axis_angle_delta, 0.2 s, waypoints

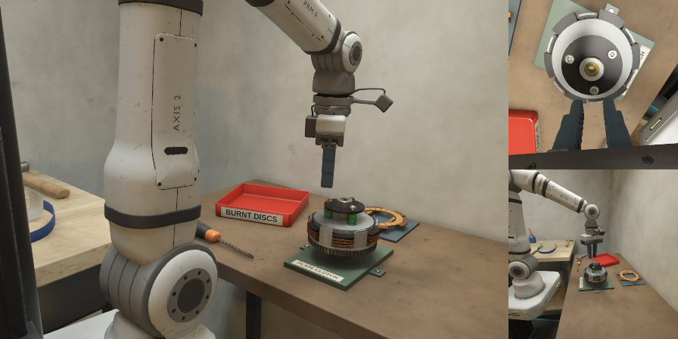R 431 60 161, 0 1 -100, -78 -63 -1, 20. Camera -158 -445 384, 61 75 -26, 78 -63 2

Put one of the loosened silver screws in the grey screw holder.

position: 0.0 -0.5 -1.3; rotation: -0.46 -0.18 0.87 0.8
